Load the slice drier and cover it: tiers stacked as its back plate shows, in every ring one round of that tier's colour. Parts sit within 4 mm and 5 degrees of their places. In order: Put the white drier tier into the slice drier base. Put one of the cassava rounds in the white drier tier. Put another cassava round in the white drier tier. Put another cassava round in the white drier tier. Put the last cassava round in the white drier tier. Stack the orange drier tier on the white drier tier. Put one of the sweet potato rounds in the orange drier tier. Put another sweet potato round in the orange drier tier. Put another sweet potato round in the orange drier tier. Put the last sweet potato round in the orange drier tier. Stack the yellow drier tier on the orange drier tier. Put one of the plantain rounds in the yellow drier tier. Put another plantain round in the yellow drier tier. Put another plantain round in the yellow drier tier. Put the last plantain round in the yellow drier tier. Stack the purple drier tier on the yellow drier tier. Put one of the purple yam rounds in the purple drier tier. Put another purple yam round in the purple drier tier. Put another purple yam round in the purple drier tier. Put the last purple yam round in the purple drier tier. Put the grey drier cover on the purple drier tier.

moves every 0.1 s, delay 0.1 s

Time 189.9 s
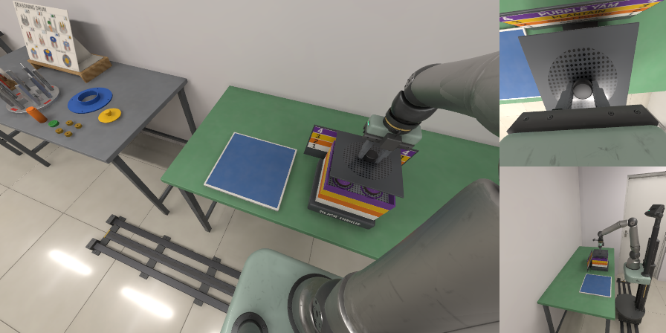C556 R589616333500600500593500463035e550520260

R500507500
R499503501
R499501501
R500500500
hold
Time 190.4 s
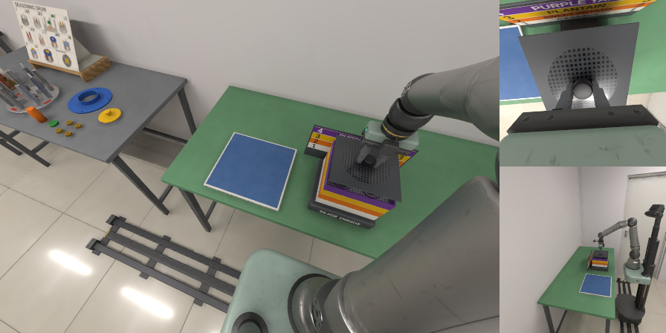C556 R589620332500600500593500463035e550521261

hold
R500501500
R500503500
R501504500
R501505500
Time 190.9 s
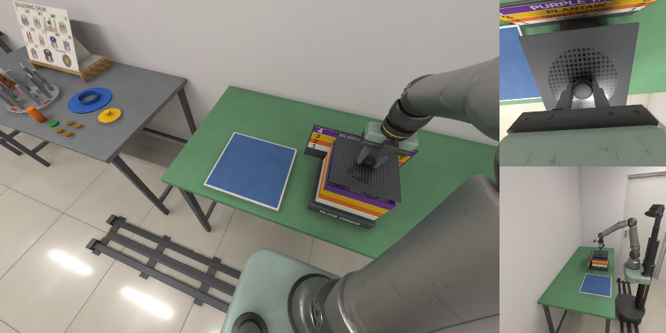C556 R589620332500600500593500463035e551521261

R500505500
R499505500
R500504500
R500503500
R500503500
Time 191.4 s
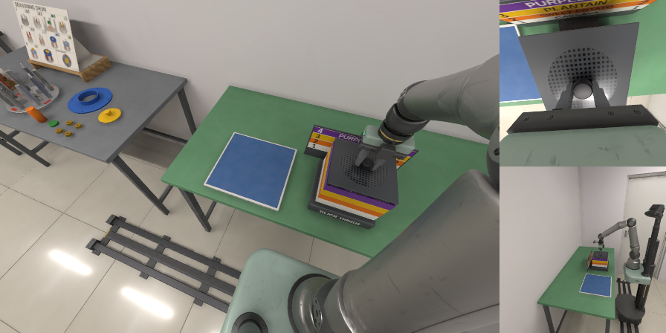C556 R589623332500600500593500463035e551521263

R500503500
R500502500
R500502500
R500502500
hold
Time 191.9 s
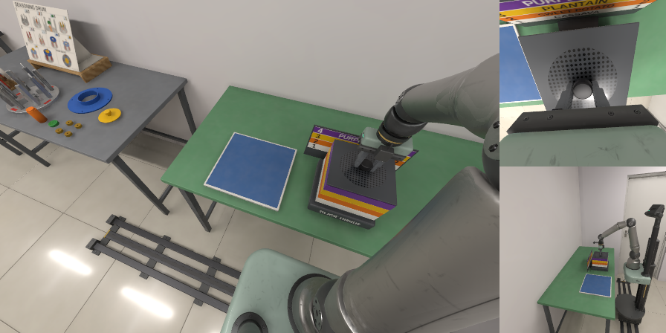C556 R589625332500600500593500463035e551521264

R500500500
hold
hold
R500501500500500500523
hold
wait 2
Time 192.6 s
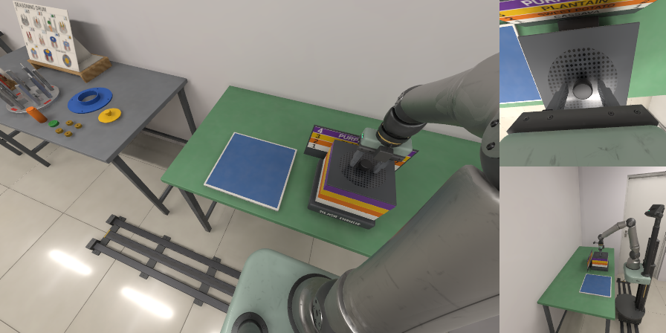C556 R589626332500600500593500463057e551521264

R500497500
R500490500
R499480498
R497469492
R494463486
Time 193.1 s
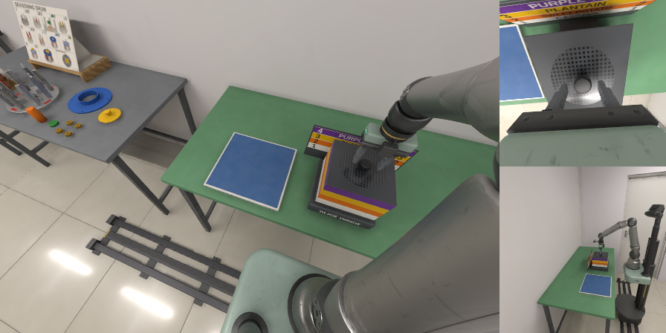C556 R589619331500600500593500463058e551521261

R492466480
R492474479
R494482483
R496489489
R497494494
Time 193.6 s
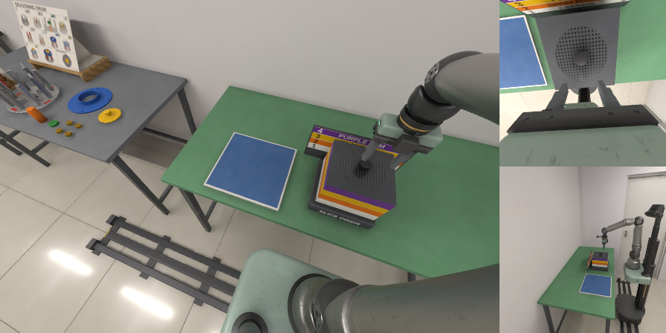C556 R585605322500600500593500463058e549519244

R498497497
R500499499
hold
hold
hold
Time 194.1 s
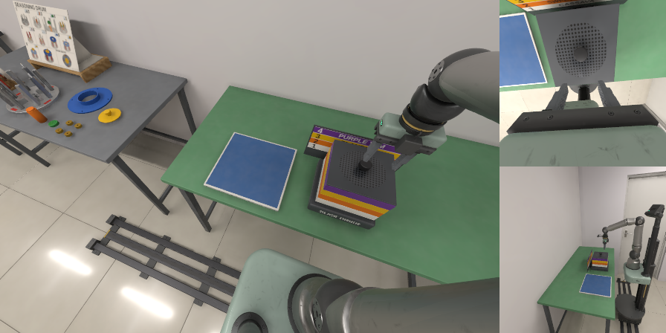C556 R585603320500600500593500463058e549519241

hold
hold
hold
hold
hold
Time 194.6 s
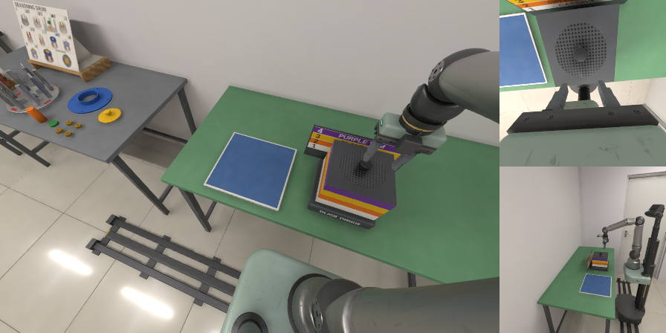C556 R585603320500600500593500463058e549519241

done
